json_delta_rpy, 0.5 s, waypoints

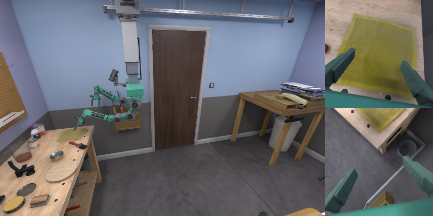R 540 -207 1239, 22 33 -92, 84 -54 1, 104. L 735 71 1085, 66 -1 -75, -3 -100 -2, 104. Base. Camera 69 1776 1989, -22 -89 -40, -97 24 0

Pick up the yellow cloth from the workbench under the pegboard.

{"right": {"position": {"x": 0.1, "y": 0.1, "z": 0.1}, "rotation": {"roll": 0.1, "pitch": 0.0, "yaw": 0.0}}, "left": {"position": {"x": 6.1, "y": -3.7, "z": -1.2}, "rotation": {"roll": -0.9, "pitch": -1.3, "yaw": 1.5}}}
